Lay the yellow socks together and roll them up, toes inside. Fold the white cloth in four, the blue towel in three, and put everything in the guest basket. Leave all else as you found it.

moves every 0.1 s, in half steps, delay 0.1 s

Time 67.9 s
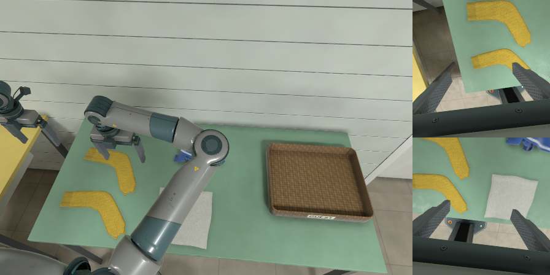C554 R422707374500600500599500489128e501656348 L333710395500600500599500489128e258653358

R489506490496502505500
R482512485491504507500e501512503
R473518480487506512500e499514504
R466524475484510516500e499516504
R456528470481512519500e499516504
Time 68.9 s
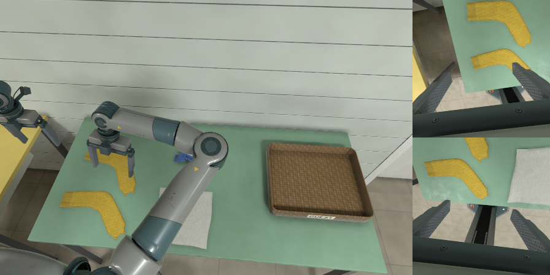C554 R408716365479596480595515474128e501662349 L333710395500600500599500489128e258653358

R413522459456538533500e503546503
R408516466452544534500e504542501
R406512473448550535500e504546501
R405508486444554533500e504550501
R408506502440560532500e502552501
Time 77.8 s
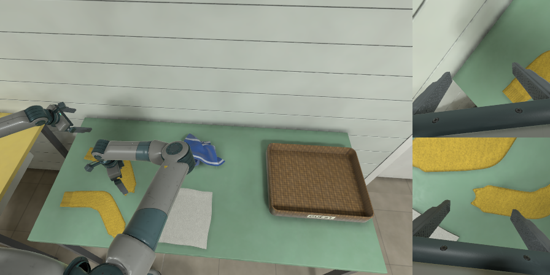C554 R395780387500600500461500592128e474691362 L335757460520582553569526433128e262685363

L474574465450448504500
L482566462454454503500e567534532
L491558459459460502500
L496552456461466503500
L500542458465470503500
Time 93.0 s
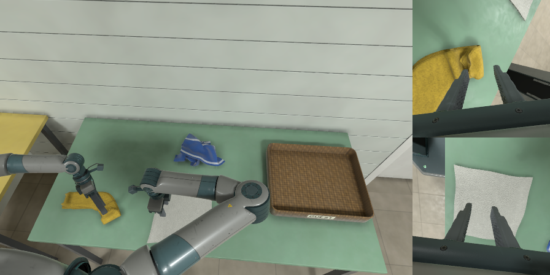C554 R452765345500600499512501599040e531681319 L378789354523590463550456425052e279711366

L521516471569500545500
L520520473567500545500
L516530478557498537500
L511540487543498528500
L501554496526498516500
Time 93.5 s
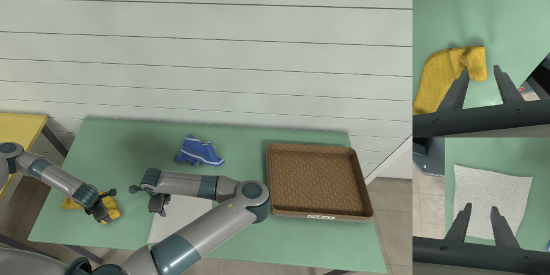C554 R452765346500600499512501599040e531681319 L382793349493599509556511418052e308708376

L494562504
L491558507
L492544506
L496526501
hold
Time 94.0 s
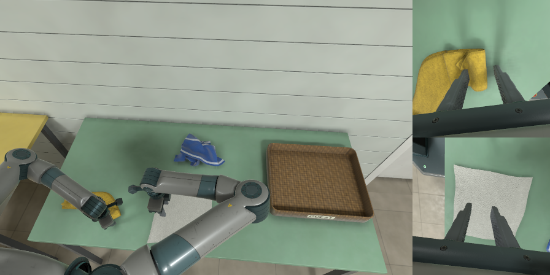C554 R452765346500600499511501599040e531681319 L381804350488598517555521419052e316715374

hold
hold
hold
L498500499500500500460
L497500501500500500460
L494500504500500500460
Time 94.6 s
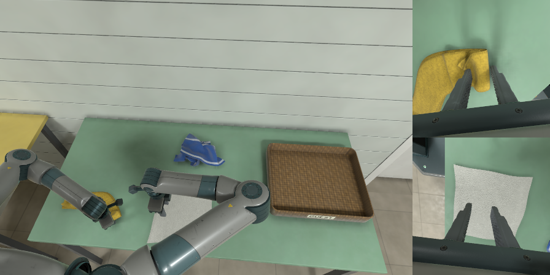C554 R452765346500600499512501599040e531681319 L381805350488598517555521419025e316716373

L492498504
L492498506498500499500e490488505
L490492509495498496500
L486470514483494488500
L481448519470488477500
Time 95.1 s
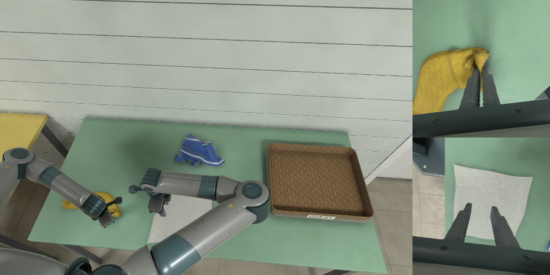C554 R452765346500600499512501599040e531681319 L380804351489598515556519419006e314715374

L477442522456482463500
L474448527448478454500
L474462531446476449500
L473474533445474447500
L473490535446474443500
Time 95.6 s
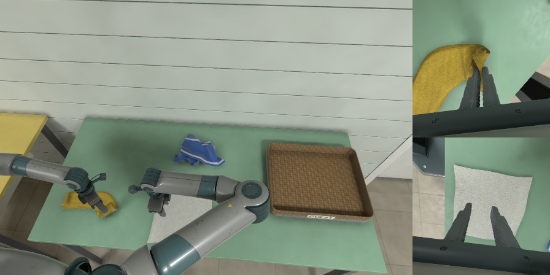C554 R452765346500600500512501599040e531681319 L375795356516597483566477428006e286708370

L472502537449476442500
L471514541451476440500
L470520542455478442500
L472526537462482451500
L479524529472488460500
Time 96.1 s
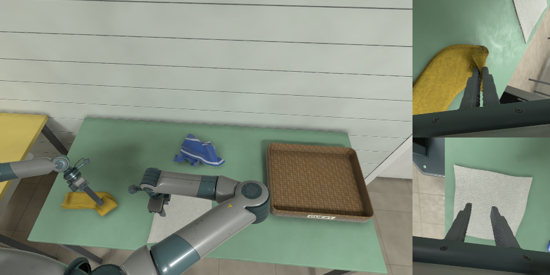C554 R452765346500600500512501599040e531681319 L370797365556570456556429457006e264717355

L486518514483494475500
hold
hold
L501498496
hold
hold
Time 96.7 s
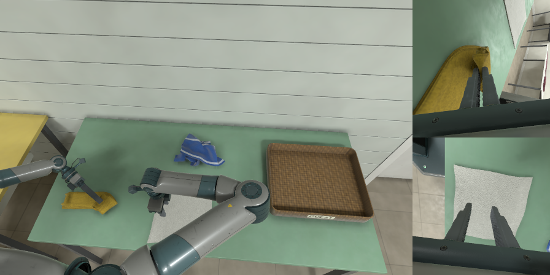C554 R452765346500600500512501599040e531681319 L367800368567557453546418466006e263726349

hold
L499498497498500499540
L496496499498500499540
L487490506500500500532
L476486515501500503500
L462480523502500505500
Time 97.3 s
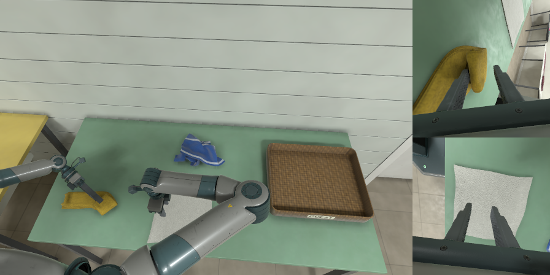C554 R452765345500600500512500599040e531681319 L367798368567556452546417467053e263726349

L458466528507500511500
L465456522517500523500e474434519
L481454510527500537500
L499458496538502549500
L513464488546504556500
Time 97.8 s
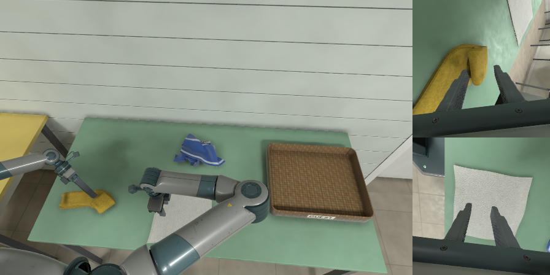C554 R452765346500600499512501599040e531681319 L360792373560568457555426461054e258716351

L524478479551510558500
L531492473557516556500
L537506466558522557500
L540512465558526557500
L541516468554528557500
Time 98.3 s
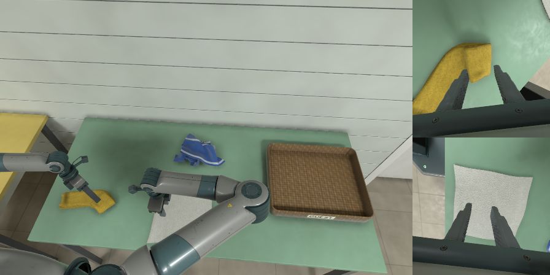C554 R452765346500600499512501599040e531681319 L365789368523596485572473436054e268702364

L538518471550528556500
L529528478539522546500
L517540487529516533500
L503554497517508519500e573532504
L492560504507504509500
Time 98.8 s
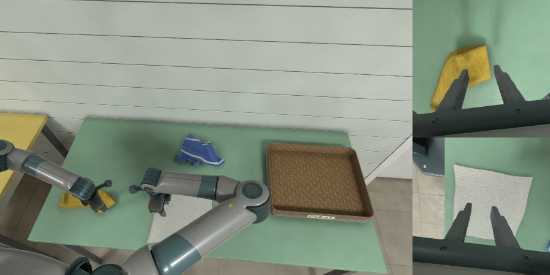C554 R452765346500600499511501599040e531681319 L372794363488598517560521423054e303704376

L489554507
L492540506
L495522502
hold
hold
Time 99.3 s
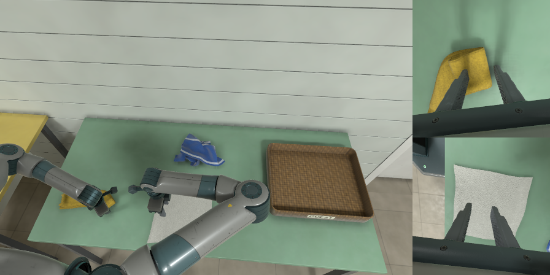C554 R452765346500600499511501599040e531681319 L371804364484597520558526423054e307709375

hold
hold
L498500499500500500460
L496500501500500500460
L494500504500500500465
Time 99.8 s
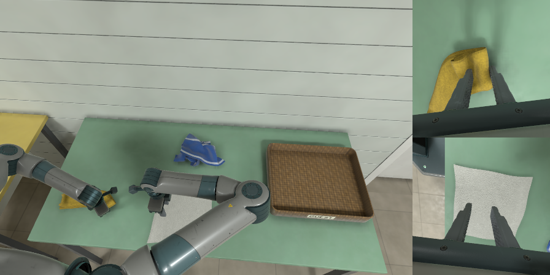C554 R452765346500600499512501599040e531681319 L371805364484597520558526423020e306710375

L492498506
L491496507499498497500
L489490507494494494500
L483468507481484481500
L477448505469472468500
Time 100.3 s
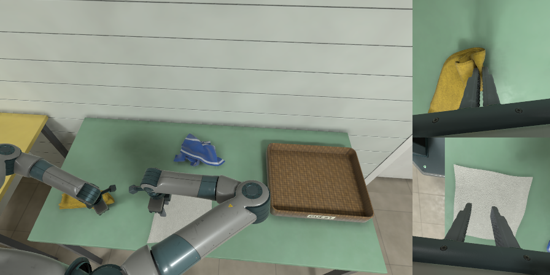C554 R452765346500600499512501599040e531681319 L370804365485597518560523423006e304709375

L470440506458458451500
L468446508453450441500
L466462511455444435500
L465474515458444432500e332508398
L465490515465446430500
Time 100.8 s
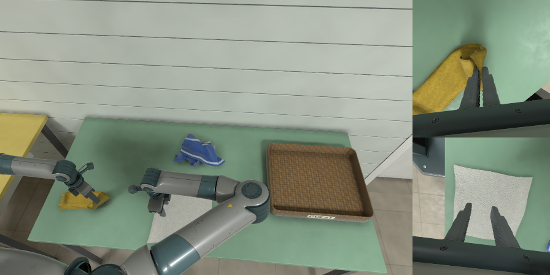C554 R452765346500600500512501599040e531681319 L364794367520597489581477446006e273704365

L464500519470448428500
L464514519474450429500
L461522520478454431500
L464528519483462441500
L467530516488472451500
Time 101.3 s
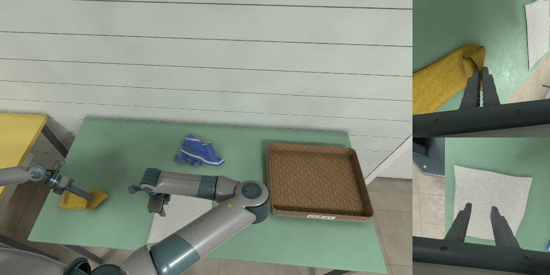C554 R452765346500600500512501599040e531681319 L356795371568571485570430484006e246711341

L479524512492482468500
hold
hold
hold
hold
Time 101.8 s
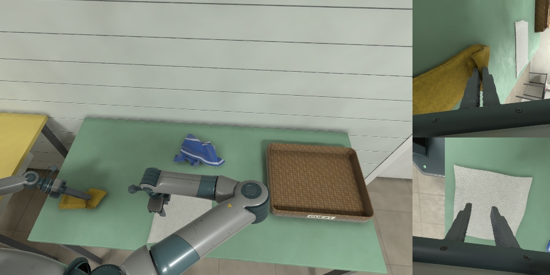C554 R452765346500600499512501599040e531681319 L353799373581557490557418494006e242721330

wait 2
L499498497500500500540
L496496499500500500540
L485488499500500500538
L472482501
L455476501501500504500
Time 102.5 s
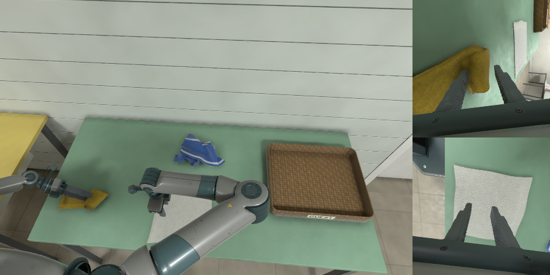C554 R452765346500600500512500599040e531680319 L352798373582557490557418494056e241720329

L450464504502500513500
L461456501504502531500
L484456497506502549500
L506462496508502560500e520418575
L516468497513504566500
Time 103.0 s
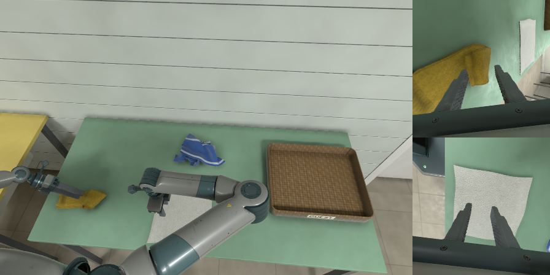C554 R452764346500600499512501599040e531681319 L344792373572568491568427492057e237710330

L527482497517510572500
L537494496524516576500
L546506495528522578500
L553510495527528580500
L555514494525530579500
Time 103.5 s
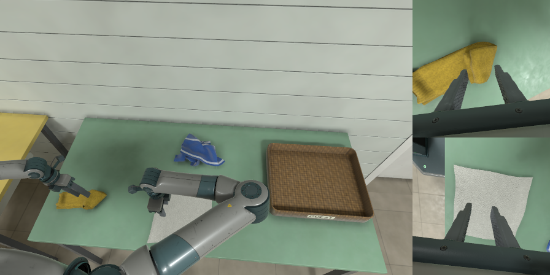C554 R452765346500600499512501599040e531681319 L350789372529596498593471478057e252701352

L555514494521530579500e736502624
L544522494516526569500
L529534495510520555500
L510548497505512534500
L492560499
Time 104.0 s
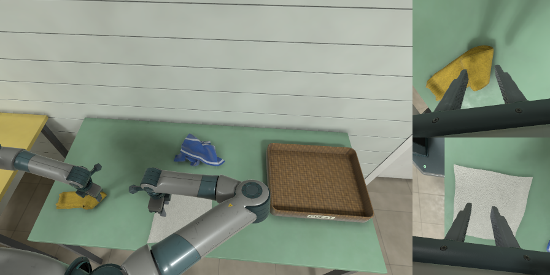C554 R452765346500600499511501599040e531681319 L360793372479597512588524459057e294702374

L484556503
L486548504500502500500
L493528502
L498514499
L499504497
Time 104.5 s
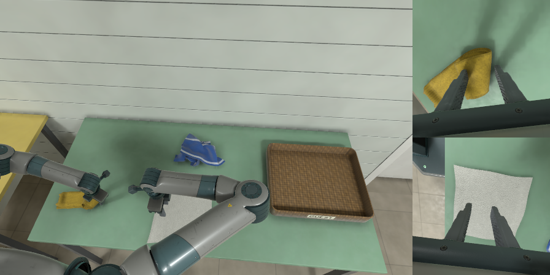C554 R452765346500600500511501599040e531681319 L359804373472595513585531457057e299708374

hold
L499502497500500500500
hold
hold
hold
L496502499500500500460
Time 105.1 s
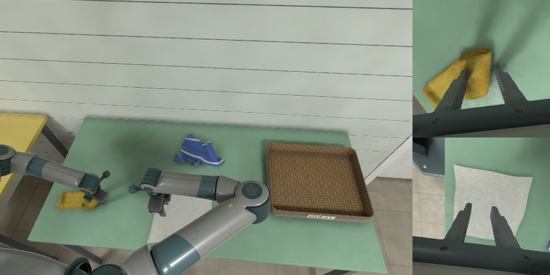C554 R452765346500600499512501599040e531681319 L359804373472595514585531457056e299709374

L494502500500500500460
L491500501500500500460
L489500500
L487498502499498496500
L485492501497498490500
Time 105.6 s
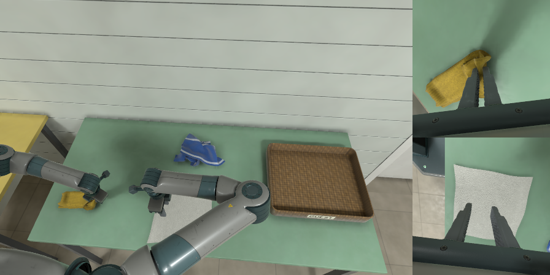C554 R452765346500600500512501599040e531681319 L358804373472595514585531457009e299708374

L479472499488492474500
L475452493481488457500e366462465
L467442492475480438500e321460437
L462444493475476427500e303466409
L460456494474472423500
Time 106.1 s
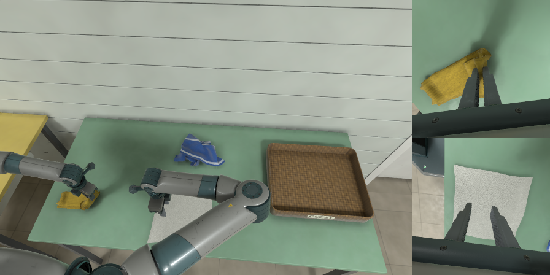C554 R452765346500600499511501599040e531681319 L353797373496600502592504462009e280703369

L458468498477472420500
L456484499480470419500
L453496500484472418500
L453508502489472424500
L454516505490476431500
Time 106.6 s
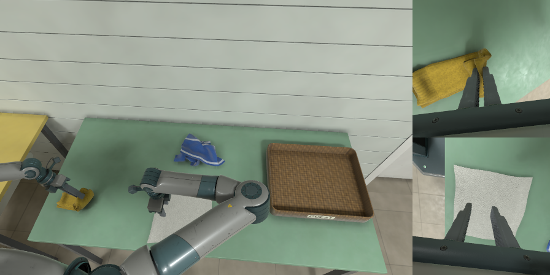C554 R452765346500600500512501599040e531681319 L345793372551586490584448484008e244703343

L456524506492478440500
L460530505495484447500
L470528502498488459500
L481516500
L492504499500496489500
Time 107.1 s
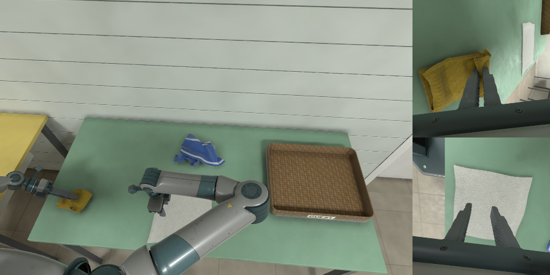C554 R452765346500600499512501599040e531681319 L336798373580559494559419496008e234712324

hold
hold
hold
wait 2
L503498497
hold
